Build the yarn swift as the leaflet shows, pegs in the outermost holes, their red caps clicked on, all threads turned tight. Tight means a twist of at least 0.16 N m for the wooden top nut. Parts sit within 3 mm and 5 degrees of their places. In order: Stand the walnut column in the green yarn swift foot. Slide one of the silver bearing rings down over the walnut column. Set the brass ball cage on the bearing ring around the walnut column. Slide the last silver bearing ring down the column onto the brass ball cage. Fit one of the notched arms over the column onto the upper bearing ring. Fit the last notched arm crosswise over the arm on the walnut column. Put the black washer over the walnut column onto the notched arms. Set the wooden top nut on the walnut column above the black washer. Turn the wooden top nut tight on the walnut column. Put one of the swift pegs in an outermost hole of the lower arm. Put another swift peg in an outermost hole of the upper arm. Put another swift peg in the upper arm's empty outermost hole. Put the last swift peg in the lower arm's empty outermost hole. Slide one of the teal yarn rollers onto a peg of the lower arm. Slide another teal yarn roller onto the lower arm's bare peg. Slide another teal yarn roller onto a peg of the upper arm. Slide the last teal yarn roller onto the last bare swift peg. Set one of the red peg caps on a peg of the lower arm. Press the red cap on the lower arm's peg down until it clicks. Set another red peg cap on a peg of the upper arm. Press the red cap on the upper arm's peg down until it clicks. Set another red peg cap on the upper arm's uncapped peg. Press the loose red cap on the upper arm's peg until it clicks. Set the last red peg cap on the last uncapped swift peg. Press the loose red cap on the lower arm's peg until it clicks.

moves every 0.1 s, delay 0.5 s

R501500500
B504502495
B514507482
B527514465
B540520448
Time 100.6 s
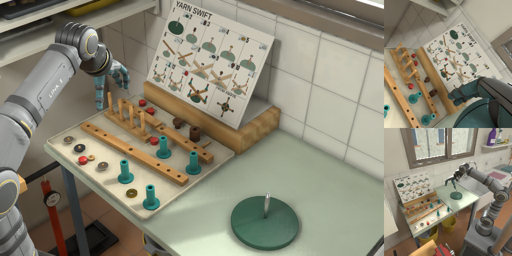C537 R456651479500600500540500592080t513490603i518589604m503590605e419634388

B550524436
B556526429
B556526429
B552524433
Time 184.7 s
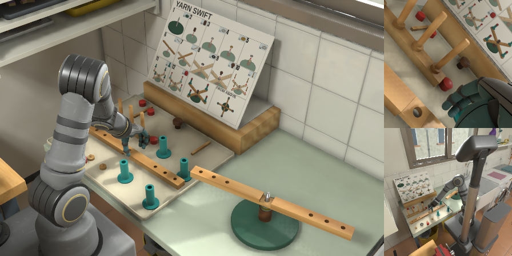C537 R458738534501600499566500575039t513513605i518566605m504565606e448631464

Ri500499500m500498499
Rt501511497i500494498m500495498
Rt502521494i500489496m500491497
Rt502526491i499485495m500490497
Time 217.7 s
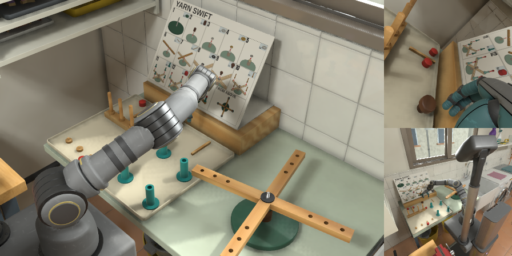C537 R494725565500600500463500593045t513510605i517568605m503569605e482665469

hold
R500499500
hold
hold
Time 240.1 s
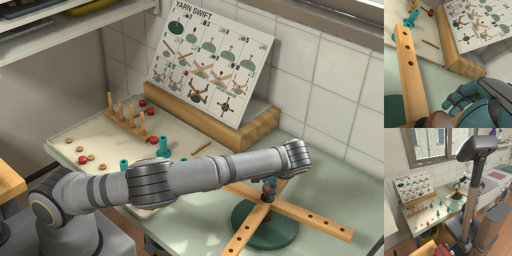C537 R549713469500600500479500598042t512512605i518567605m503567605e486659415

Rt500499500i500495500m500495500
Rt500502500i500499500m500499500
Rt501507499i499497499m501499499
R501500500500503500500t501513497i499495498m501498498
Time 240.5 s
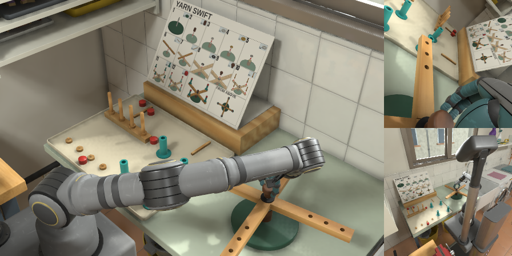C537 R549713468500600500463500593030t513517605i518561605m503560605e489662419

R500500500500512500500t501514497i499493498m500496499
R500499500500525500500i500492498m500496499
R500499501500542500500m500495499
R500499501500555500500
R500499501500564500500t501513497
R500500500500568500500
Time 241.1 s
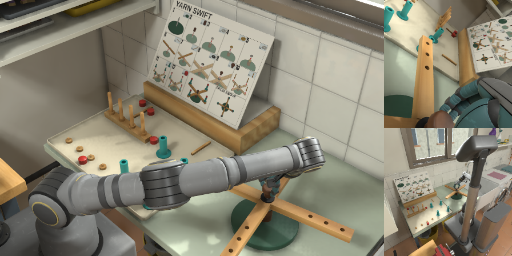C537 R549713468500600500464500593027t513519605i518559605m504558605e488662418

R500500500500569500500
R500501500500568500500
R500501500500564499500
R500501499500560499500
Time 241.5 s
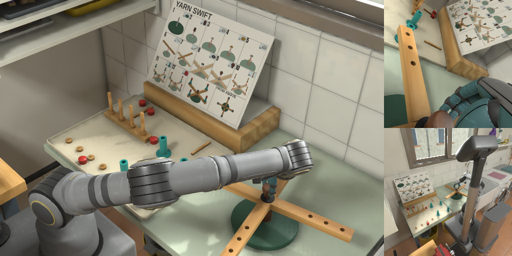C537 R549713469500600500505501600027t512519605i518558605m503558605e479650412

R500500499500556499500
R500500500501554499500t504512497
R500500500500554499500
R500499500500558499500e492502547
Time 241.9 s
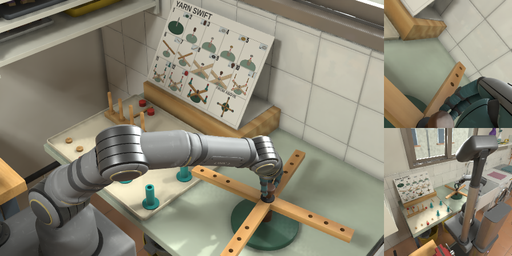C537 R549713469499600499570502572026t511519604i518558605m503558605e466634422

R500499500499563499500
R501499500498567499500t502510498i499490498m500493498
R501499500497569499500
R500499500497570499500
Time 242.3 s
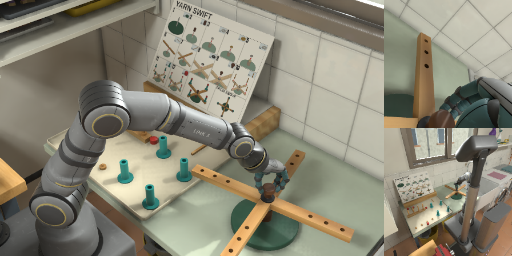C537 R549713469499600501598501520026t512520604i519559605m503559605e459628441

R499500500498569500500t500509498i499492498m501496498
R499500501498561500500i499493499m501497499
R499500501499550500500t500508498i499495499
R499500501499535500500t500503500i500498500m500499500
